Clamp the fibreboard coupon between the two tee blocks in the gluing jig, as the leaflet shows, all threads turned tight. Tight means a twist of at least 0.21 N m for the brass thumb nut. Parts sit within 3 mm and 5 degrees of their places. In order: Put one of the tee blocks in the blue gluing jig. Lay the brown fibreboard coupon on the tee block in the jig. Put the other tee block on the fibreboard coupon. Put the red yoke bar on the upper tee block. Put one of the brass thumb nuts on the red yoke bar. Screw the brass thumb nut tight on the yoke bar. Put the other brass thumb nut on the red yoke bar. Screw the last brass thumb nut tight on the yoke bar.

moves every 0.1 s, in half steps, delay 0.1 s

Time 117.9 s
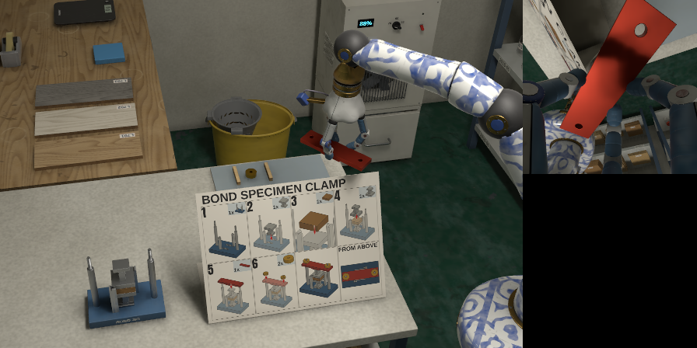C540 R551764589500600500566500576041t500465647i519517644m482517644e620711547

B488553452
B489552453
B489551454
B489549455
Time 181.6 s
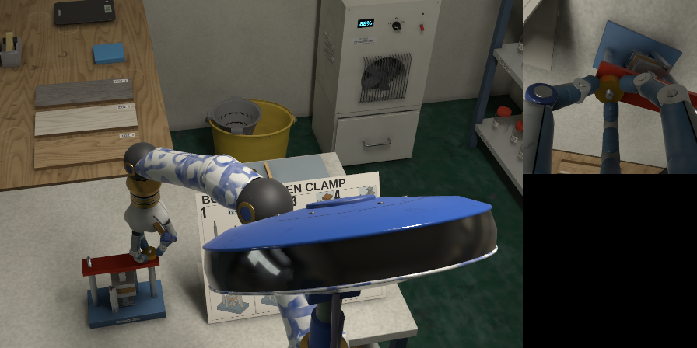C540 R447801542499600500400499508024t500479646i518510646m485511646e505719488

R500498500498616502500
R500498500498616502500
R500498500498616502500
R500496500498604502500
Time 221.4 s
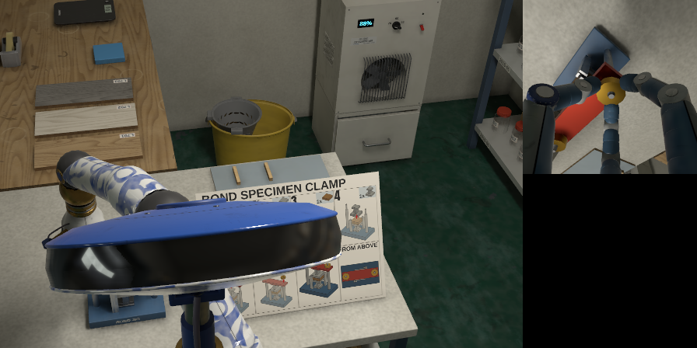C540 R416801535498600502474498596025t500481646i519510647m483512646e465713473

R500500500498616502500
R500498500498616500500
R500498502498618500500i488499496m509491495
R500500502500618502500
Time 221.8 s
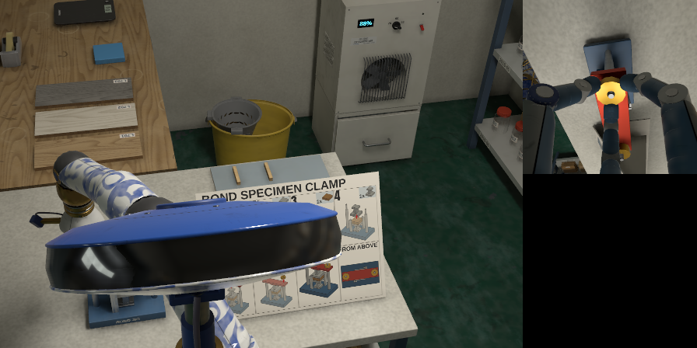C540 R416801535501600502555498583025t500480646i519510647m482512646e461714470

R500498502500618502500
R500498500498618502500
R500500500498616500500
R500500500500616500500t500505498i492499497m508495496
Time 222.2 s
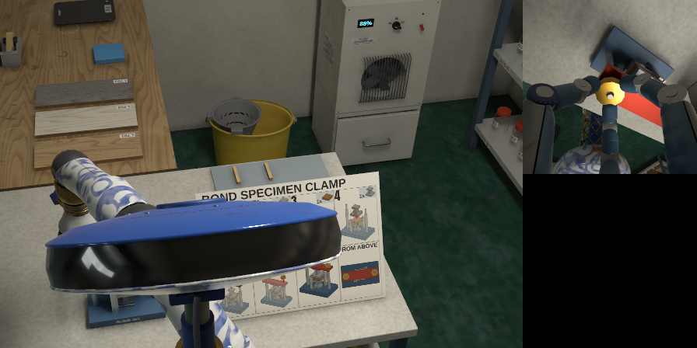C540 R416801536502600501599498513025t500480646i518510647m481511646e456715468

R500500500500616500500t500502499i497500499m503498499
R500500502498610502500t500499500i501500500m499500500
R500500500500570502500t500498500i501501500m499500500
R500500500500528500500t500498500i501501500m498500500
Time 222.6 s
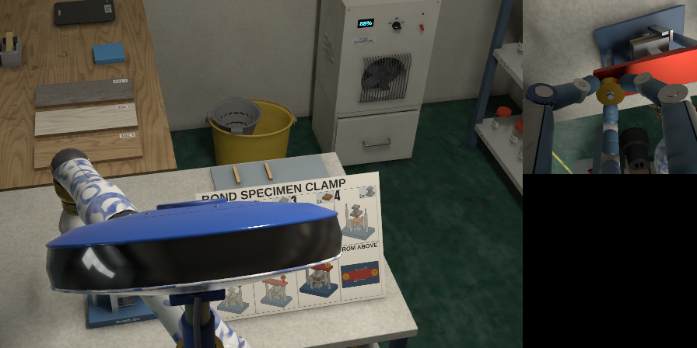C540 R416801536502600499579498438028t500479646i519510647m480512646e452718466

Rt500497500i501502500m498500500
Rt500498500
R500500500500490500500
R500500500500450500500m501500500
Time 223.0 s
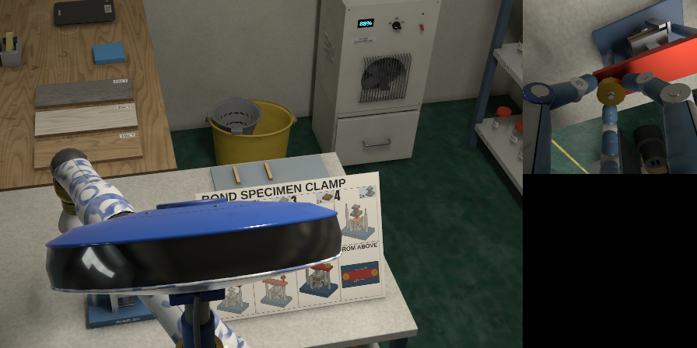C540 R416801536503600500576498435032t500476646i521512647m478512647e451718466

R502500500500406500500m501500500
R504498501500384500500i501501500
R502498498500380502500t500499500m499500500
R500500500500380502500
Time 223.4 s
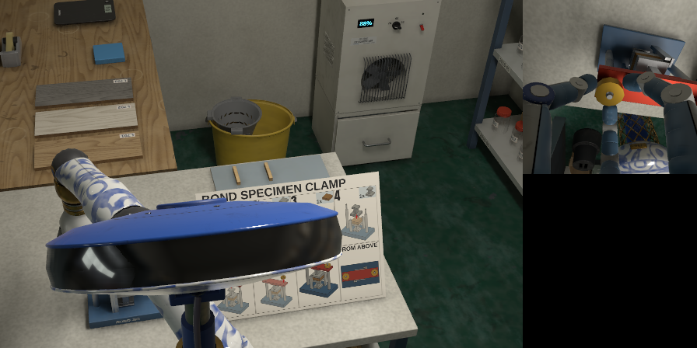C540 R416801536502600500600498495033t500476646i521512647m479512647e454717468

R500500500502380500500
R500498500502378500500
R500498498502378500500
R502500500500380500500
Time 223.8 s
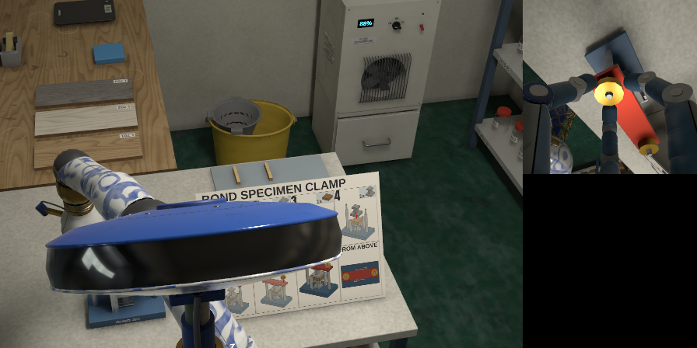C540 R416801536501600500567499574034t500475646i522513647m478512647e459715471

R500500498500380500500
R500500500502380498500
R500500500502380498500
R500500500502380498500
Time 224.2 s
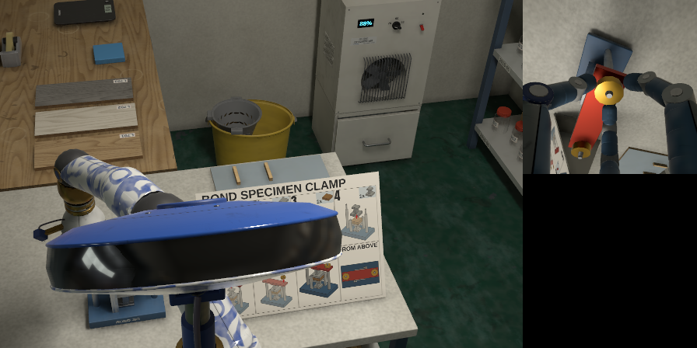C540 R416801535500600501486499599034t500475646i522513647m478512647e463714474

R500500500500378498500
R502500500500378498500
R500500500502380500500
R500500498502380500500
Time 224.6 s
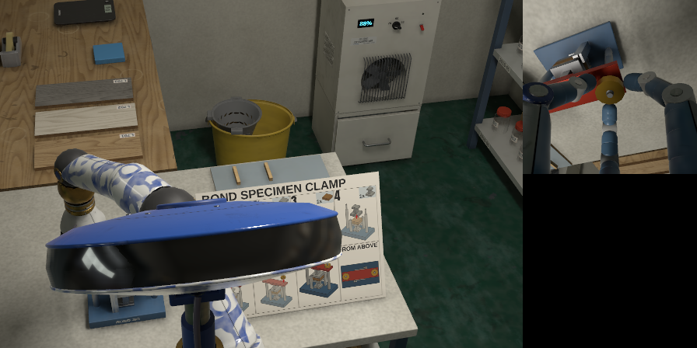C540 R416801536500600500415500552034t500475646i522513647m478512647e467714477

R500500498502380498500
R500500500502380498500
R500500500502378498500
R502500500502378498500
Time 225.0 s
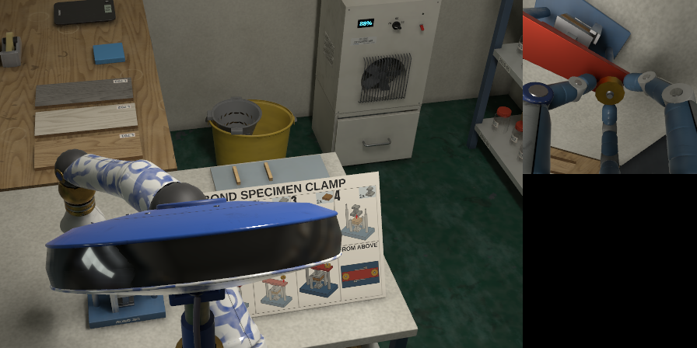C540 R416801536500600500405500468034t500475646i522513647m478512647e471715480

R502500500502380498500
R500498500502380500500
R500500500502380500500t500502501i497498500m503499500
R500500500502378498500t500504501i495497500m505498500
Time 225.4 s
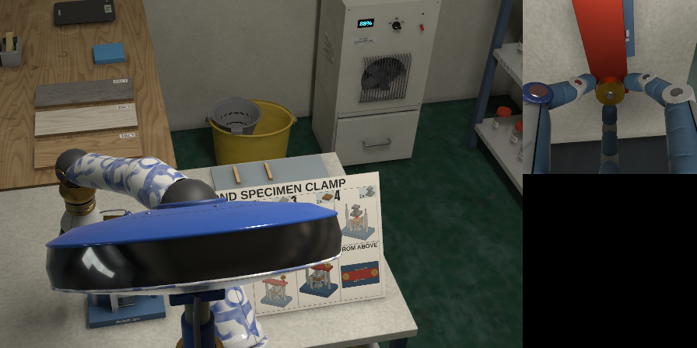C540 R416801536500600500464500407034t500475646i522513647m478512647e474716484

R500500500502386498500t500504500i495497499
R500500500500428500500t500506500i499499500m505497500
Rt500503499i496497498m503498499
R500500498500496500500t500506497i492495496m508496496
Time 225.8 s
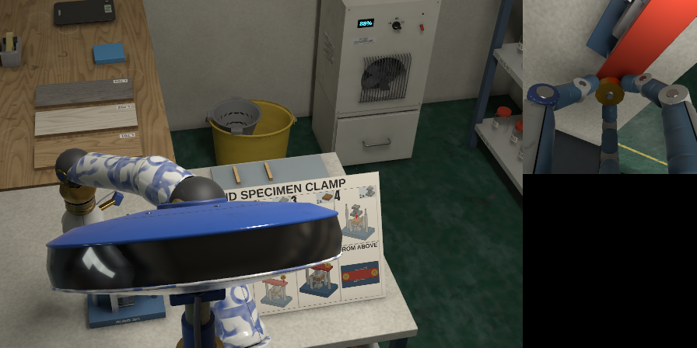C540 R416801536500600500528500404028t500479647i519511647m481511648e477717487

Rt500508496i488493495m512494494
R500500498500508500500t500507497i492495497m509496496
R500500500500550500500i492496497
R500500500500594500500
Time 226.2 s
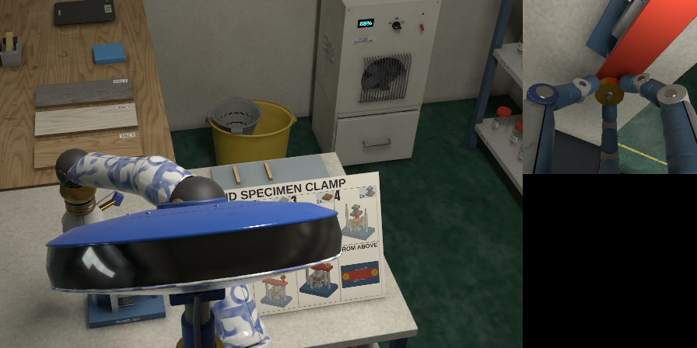C540 R416801536500600500523500403026t500479647i518509647m482511647e477717487

R500498500498616502500i491497496m508495496
R500498500498620502500t500507497i489497495m509494495
R500498500498622502500t500508497i488496495m510493495
R500498500498622502500m511492494
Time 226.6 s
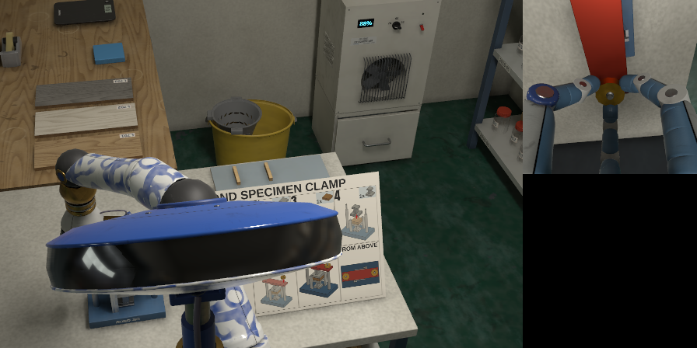C540 R416801535500600500444500417026t500480646i518510647m482511647e474715484

R500498500498620502500
R500498500498620500500i488496495
R500498500498622500500
R500498500498622502500
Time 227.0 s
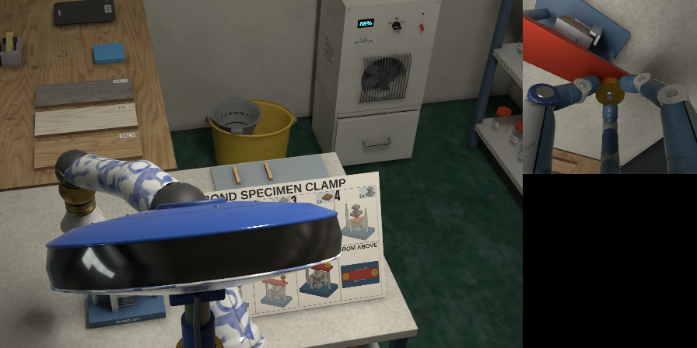C540 R416801535500600500400500491025t500480646i518510647m482511646e471714480

R500498500500620502500
R500498500500620502500
R500498500498622502500
R500498500498622502500
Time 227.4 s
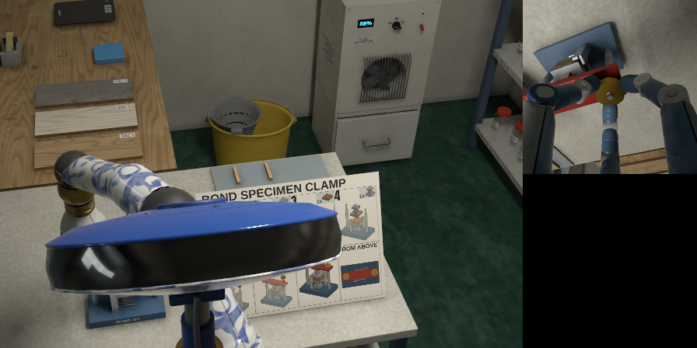C540 R416801535500600501429500571025t500480646i518510647m482511646e467714476

R500498502498622502500i487497495
R500498500500620502500
R500498500500620502500
R500498500498622502500
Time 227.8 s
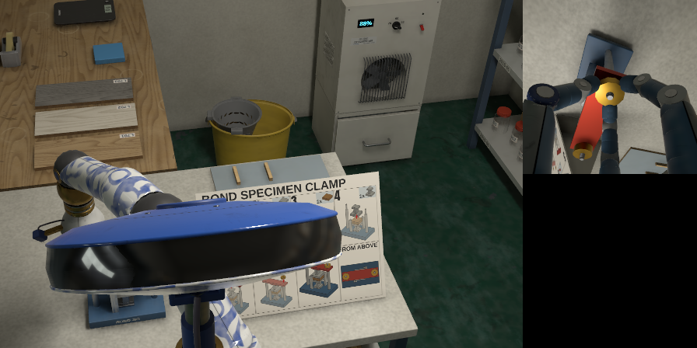C540 R416801535500600501510499600025t500480646i518511647m482511646e463714473

R500498500498622502500
R502498500498620502500
R502498500500620502500
R500498500500622502500
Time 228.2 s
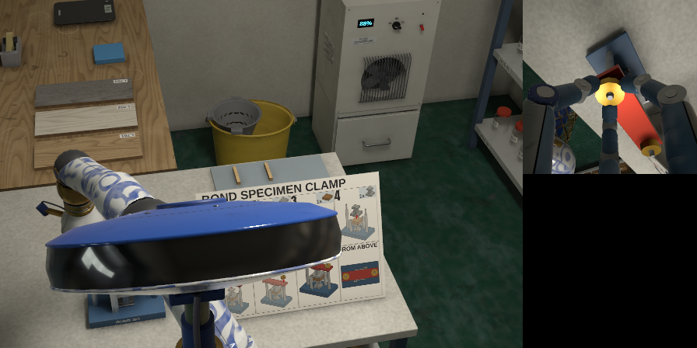C540 R416801535500600500583500556025t500480647i517511647m481511646e459715471

R500498500498622502500
R500498500498620502500t500506497i491497496m508494496
R500498500498620502500t500502499i497499499m503498499e473510481
R500498500500612502500t500499500i501500500m499500500
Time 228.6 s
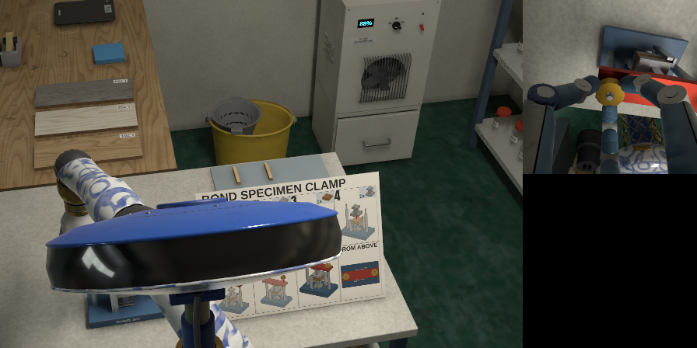C540 R416801536500600500596500472026t500480646i517511647m481511646e455716468

R498498500500572500500t500499500i501501500m499500500
R500500498500528500500t500498500i501501500m498500500
Rt500497500i501502499
Rt500497500i501502499m498501499
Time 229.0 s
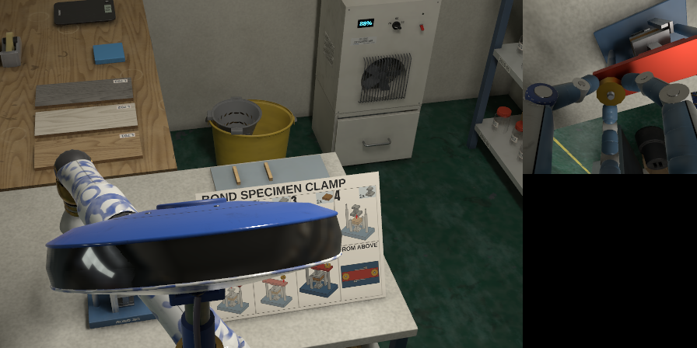C540 R416801535500600500575500434030t500478646i521511647m479512647e452717465

R500498500
Rm499500500
R500500500500474500500i501501500
R500500500500428498500i501500500
R502500502500392498500t500499500
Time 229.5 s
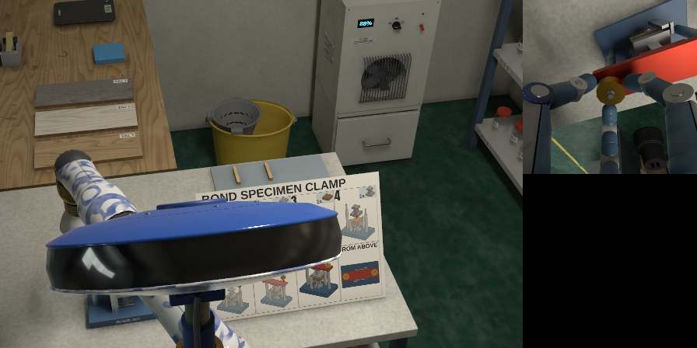C540 R416801535500600500579500439034t500475647i522513647m478512646e452717465

R502498502502380498500m500501500
R500498500502380498500
R500498500502380498500
R500500500500378500500
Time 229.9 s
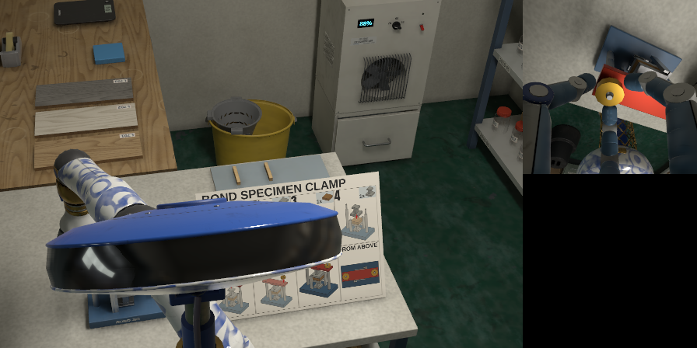C540 R416801536500600500599500516035t500474647i522513647m478513647e456716468

R502500500500378500500
R502500500500380498500
R500498500502380498500
R500498500502378500500
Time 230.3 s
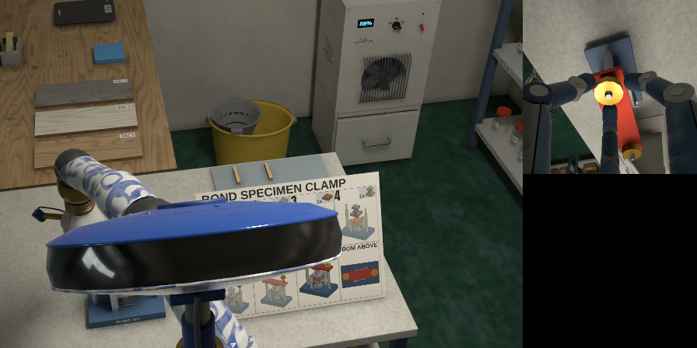C540 R416801536501600500550500587035t500474647i522513647m478513647e460715472

R500500500502378500500
R500500500500380498500
R500500500500380498500
R502500500500378500500
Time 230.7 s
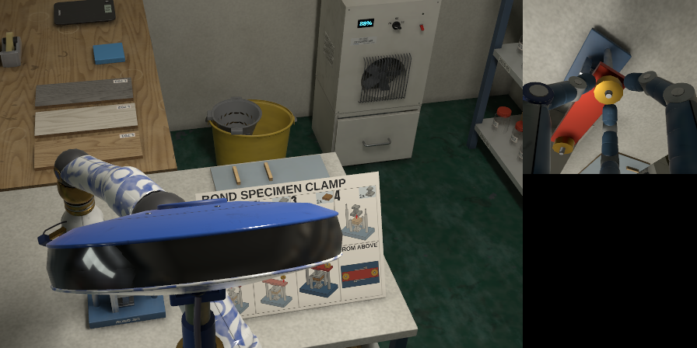C540 R416801536500600500465500594035t500474647i522513647m478513647e464714475

R502500500502378500500
R500500500502380500500
R500500500502380498500
R500500500502378498500
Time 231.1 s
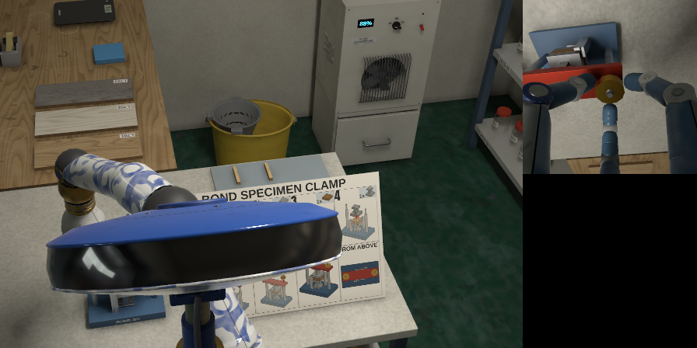C540 R416801536500600500405500532035t500474647i522513647m478513647e468715478

R500500498502378500500
R500500498500380500500
R500500500502380498500
R500500500502378498500
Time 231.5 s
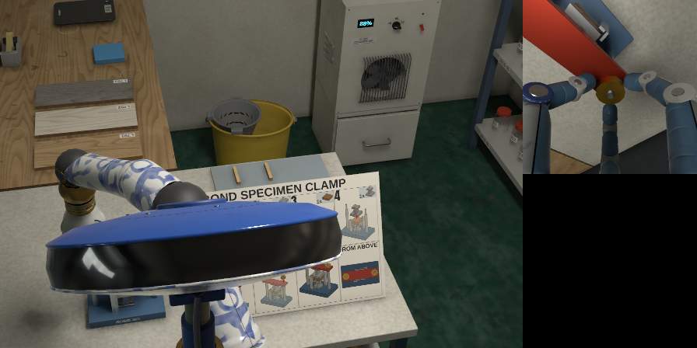C540 R416801536500600500415500448035t500474647i522513647m478513647e472715482

R500500500502378500500
R502500500502380500500t500505500i496497500m504497500
R502500500502380500500
R500500498500404500500t500505500i496498500m504497500
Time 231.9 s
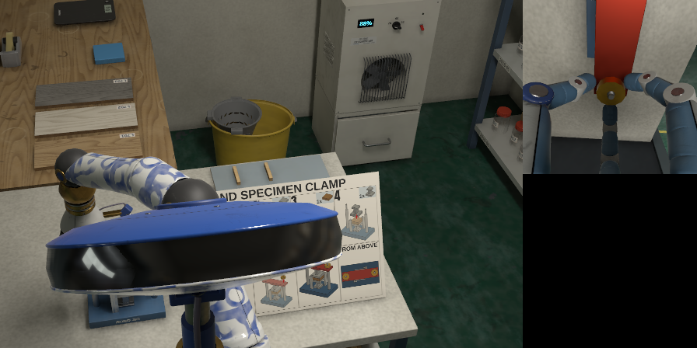C540 R416801536500600500486500401034t500476647i522512647m478513647e475716485

R500500500500452500500t500505500i499500500m500501500
Rt500503499i496498498m505498498
Rt500506497i492495496m510496496
R500500498500500500500t500508496i489493495m513493494
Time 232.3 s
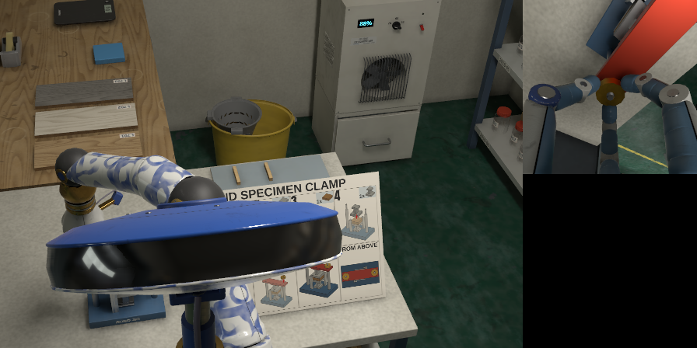C540 R416801536500600500529500404028t500480647i519511647m480511647e477717487

hold
Ri490495496m511494495
hold
R500498500500508500500
R500498500500548500500
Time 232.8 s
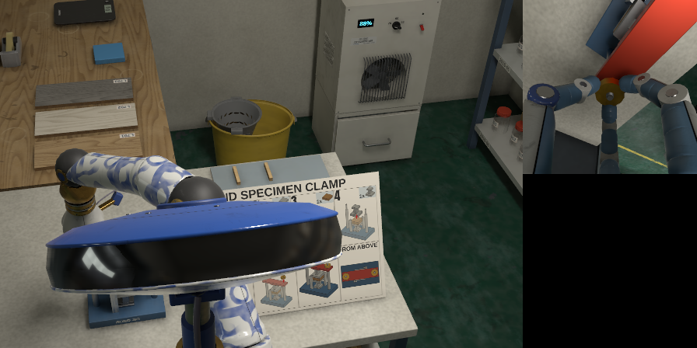C540 R416801536500600500529500404025t500480646i518510646m481510646e477717487

R500498500498594500500
R500498498498616502500
R500498498498620502500
R500498498498622502500
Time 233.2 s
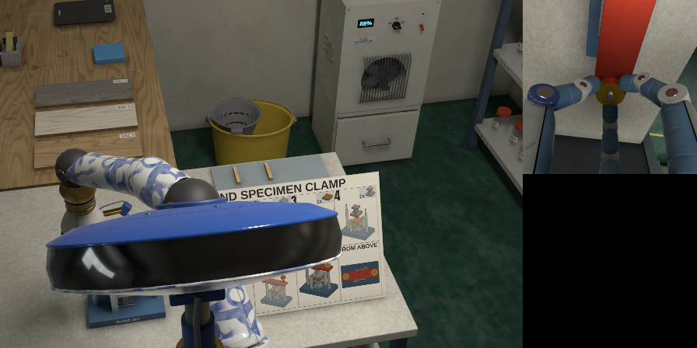C540 R416801536500600499474499403025t500480646i518509646m482511646e475716485

R500498500498622500500
R500498500498622500500i489497495m510493495
R500498500498622502500
R498498498500622502500
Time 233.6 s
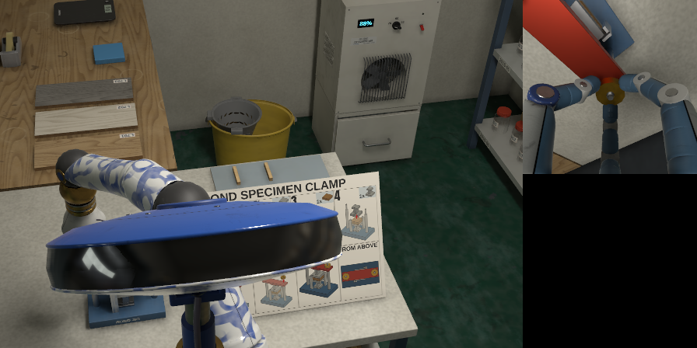C540 R416801535500600500409500459025t500480646i519509646m482511646e471715481

R498498500498622500500
R498498500498620502500
R498498500500620502500
R498498500500622502500
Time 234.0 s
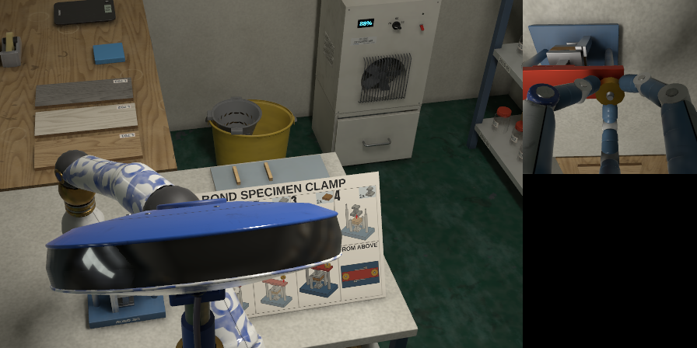C540 R416801535500600500410500544025t500480646i518509646m482511646e468714477

R498498500498622502500i489498495m510492495
R498498500498622502500
R498498502498620502500
R500498502500620502500
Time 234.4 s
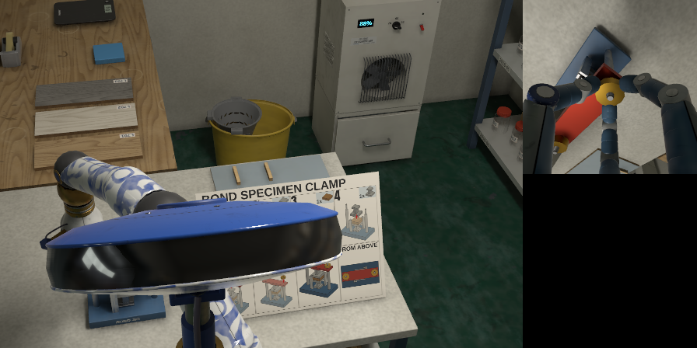C540 R416801535500600501477500597025t500480646i518510646m481510646e464714474

R500498500500622502500
R500498500498622502500
R500498502498622502500
R500498502500620502500
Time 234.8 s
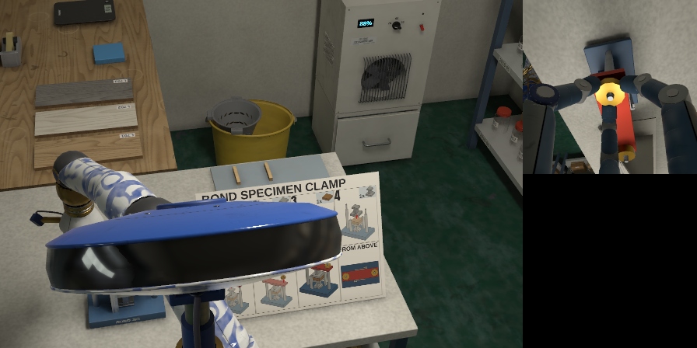C540 R415801535501600500560499580025t500480646i518510646m481510646e460715471

R500498500500620502500
R500498500498622502500
R500498500498622502500t500506497i492497497m508495496
R500498500500622502500t500502499i497499499m503498499
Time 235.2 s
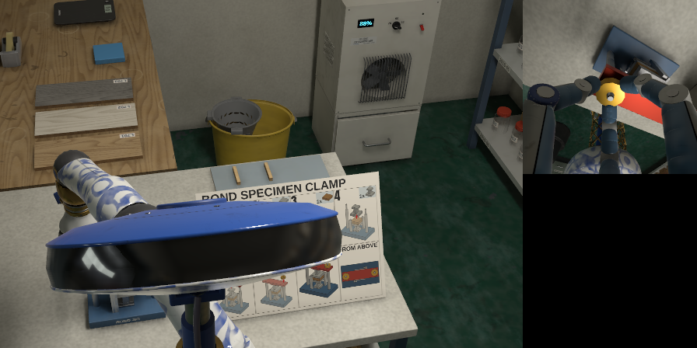C540 R416801536501600500600499504025t500480646i518510646m481510646e456716468

R500498500500612502500t500499500i501500500m499500500
R500498500500572500500t500498500i501501500
R500498500500528500500t500498500i501501499m498500500
Rt500497500i500502499m498500500
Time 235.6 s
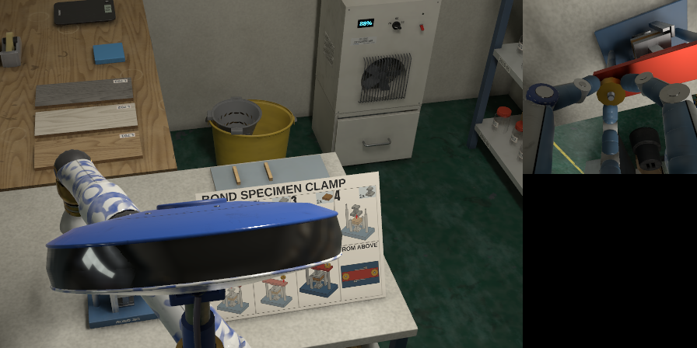C540 R416801536500600500576500436029t500479646i520511647m480512647e452717466

R500500500i500502499m498500499
R500500500500492500500m499500500
R500500500500450498500i500501500
R502500500500406498500
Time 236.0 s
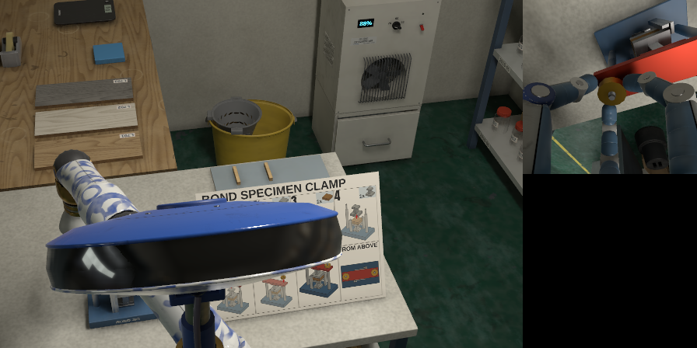C540 R415801536500600500576500435033t500476646i521512646m478512646e452717466

R500500500500384498500t500499500
R502500498500380500500
R502500498502378500500i501500501
R502500500502378500500
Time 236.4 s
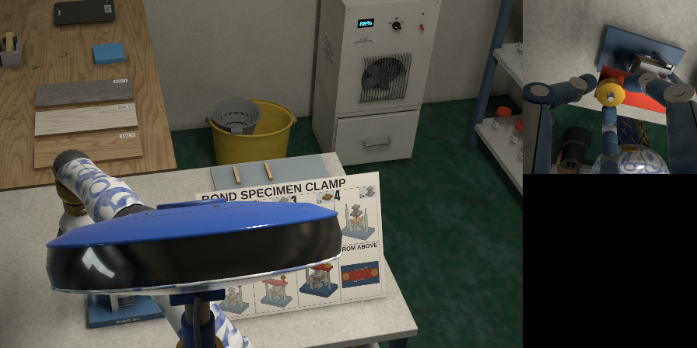C540 R416801536501600500600499505034t500476646i521513646m477512647e456716469

R500500500502378498500m501501500
R500500500500378498500t500499500
R500500498500378498500
R500498500500378500500
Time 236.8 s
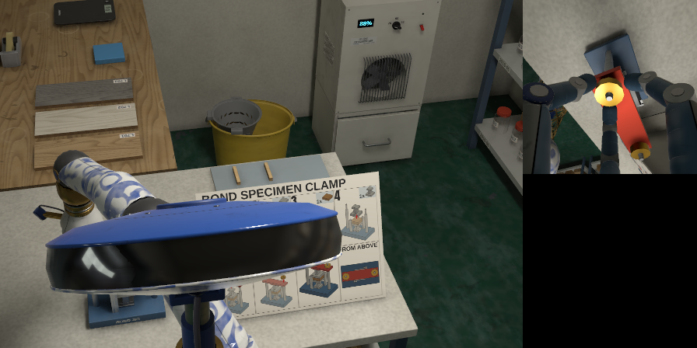C540 R416801536501600500559500581035t500475646i522513647m478513647e460715472

R500498500500378500500
R502500500502380500500
R502500500502380500500
R500500500502378498500
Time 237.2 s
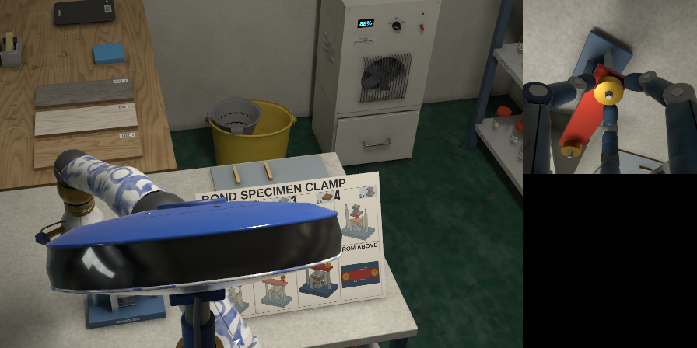C540 R416801536500600500475500597035t500474646i522513647m478513647e464714475

R500500500500378498500
R500500498500378498500
R500500498502378500500
R500500500502378500500
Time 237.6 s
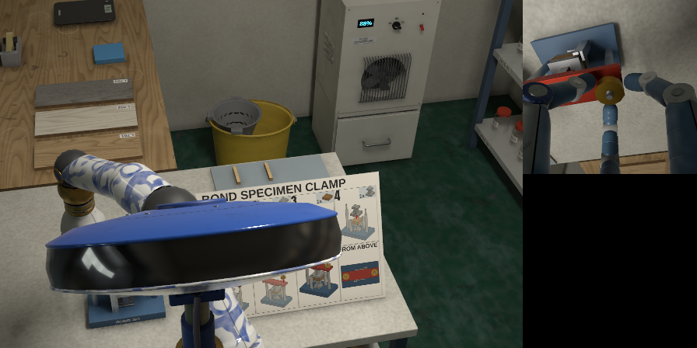C540 R416801536501600500409501541035t500474646i522513647m478513647e468715478

R500500500500380498500
R500500500500380498500
R500500500502378500500
R500500500502378500500
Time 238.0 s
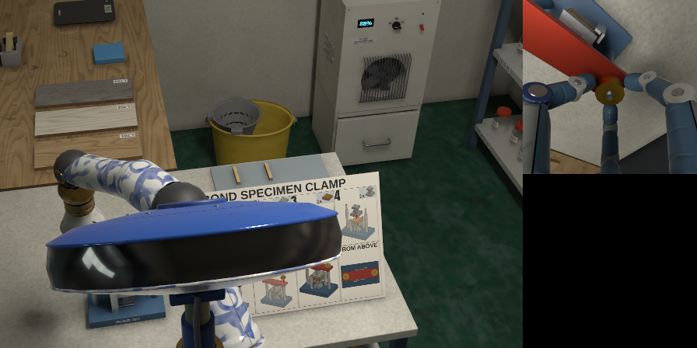C540 R416801535501600500410501456035t500474646i522513647m478513647e471715482

R502500500502378500500
R500500500502378500500t500502500i497498500m503498500
R502500498502378500500t500504500i496497500m505497500
R500500498502386500500i495497500m505497500
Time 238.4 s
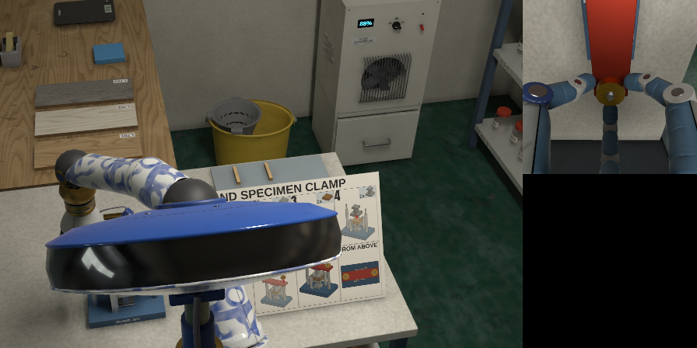C540 R416801536500600500477500403034t500475646i522513647m479513647e475717485

R500500500500428500500t500504501i495497500m505497500
R500500500500472500500t500501500i498499499m503498499
R500500500t500504498i495496497m507496496
Rt500507496i491494495m511494494
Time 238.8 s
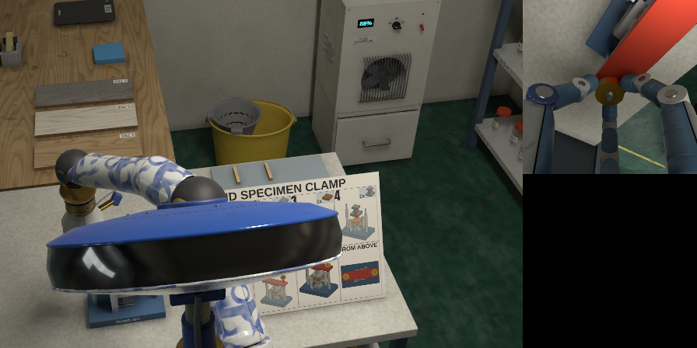C540 R416801535500600500531500405028t500478647i518511647m481511648e478718488

R500500500500510500500t500506497i493495496m509496495
R500498500500550500500m509496496
R500498500498594500500i493496497
R500498500498618500500i491497496m508494496
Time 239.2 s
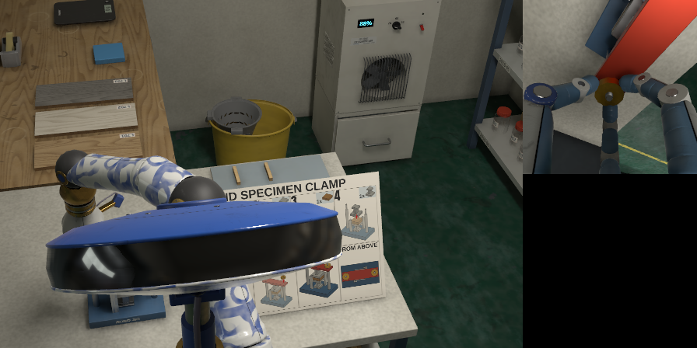C540 R416802535500600500518500402026t500478646i519509646m482511647e477717487

R500498500498622500500t500506498i490497496m509493496
R500498500500622500500t500507497i489496495m510492495
R500498502500622502500i488496495m511492495
R500498502498622502500
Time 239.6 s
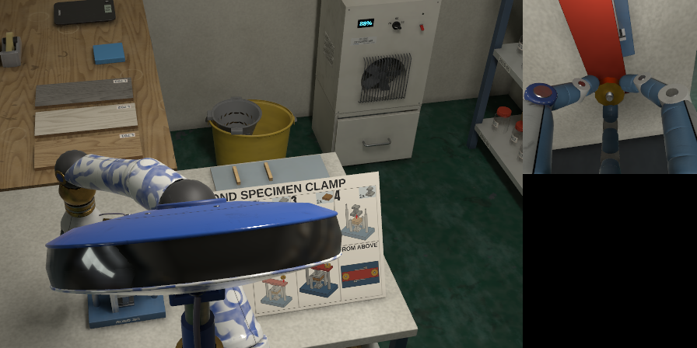C540 R416802535500600500437500423026t500479646i518510646m483511647e473716483

R500498502498622502500t500507497
R500498502498622500500
R500498502498622500500
R500498502498622502500
